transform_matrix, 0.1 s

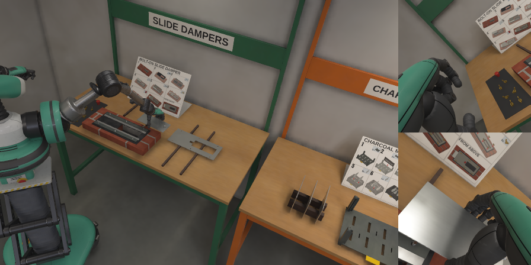R 249 -720 112, 1 2 -100, 66 -75 -1, 77, tips 16 0 124, 20 93 125, 5 92 126, -13 93 122, -28 89 109. L 423 -91 370, 20 -28 -94, -56 76 -34, 28, tips 16 -17 107, 16 -77 108, 6 -43 74, -10 -40 66, -22 -39 59. Base. Camera -1265 -353 1397, 69 -31 -66, -34 -94 8
right matrix: 0.748 0.664 0.010 0.249 0.663 -0.748 0.016 -0.720 0.018 -0.005 -1.000 0.112; gripper: 0.077; thumb: 0.016 0.000 0.124; index: 0.020 0.093 0.125; middle: 0.005 0.092 0.126; ring: -0.013 0.093 0.122; little: -0.028 0.089 0.109
left matrix: -0.806 -0.559 0.196 0.423 -0.592 0.757 -0.277 -0.091 0.006 -0.339 -0.941 0.370; gripper: 0.028; thumb: 0.016 -0.017 0.107; index: 0.016 -0.077 0.108; middle: 0.006 -0.043 0.074; ring: -0.010 -0.040 0.066; little: -0.022 -0.039 0.059
base: 0.000 0.000 0.000

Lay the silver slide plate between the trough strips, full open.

right matrix: 0.741 0.671 0.018 0.277 0.670 -0.742 0.024 -0.675 0.029 -0.006 -1.000 0.116; gripper: 0.063; thumb: 0.016 0.026 0.124; index: 0.020 0.078 0.126; middle: 0.005 0.086 0.126; ring: -0.013 0.089 0.122; little: -0.028 0.090 0.109
left matrix: -0.806 -0.559 0.196 0.422 -0.592 0.756 -0.278 -0.091 0.007 -0.340 -0.940 0.370; gripper: 0.029; thumb: 0.016 -0.016 0.106; middle: 0.007 -0.044 0.073; ring: -0.010 -0.040 0.065; little: -0.021 -0.039 0.059
